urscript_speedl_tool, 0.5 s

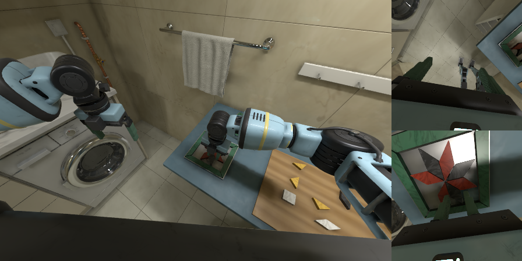R 82 529 315, 0 100 0, 85 0 -53, 33. L -264 343 279, 0 100 0, 100 0 -6, 110. Base. Camera 1354, 0 75 66, 100 0 0

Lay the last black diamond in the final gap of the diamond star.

speedl(in_tool([0.041, 0.183, -0.038, 0.00, 0.00, 0.06]), a=5) # right
rq_move(179) # right
speedl(in_tool([0.000, 0.000, 0.000, 0.00, 0.00, 0.00]), a=5) # left
rq_move(0) # left
set_base([0.000, 0.000, 0.000])
